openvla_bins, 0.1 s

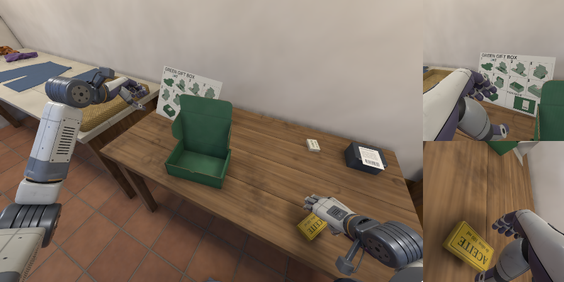R 366 264 550, 31 54 78, -53 -59 62, 83, tips 15 -2 125, 21 96 126, 4 96 125, -13 96 121, -26 93 108. L -253 -152 599, 51 33 79, 16 87 -47, 58, tips 15 -10 124, 21 -83 126, 4 -83 125, -13 -83 122, -28 -86 109. Base. Head -7 45. Camera 640, 0 -71 -70

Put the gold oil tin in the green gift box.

128 129 129 128 128 128 219 128 128 128 128 129 128 128 128 128 128 127 128 128 128 128 128 128 128 128 128 128 155 128 128 128 128 128 128 128 128 128 128 128 128 128 128 128 128 128 128 128 128
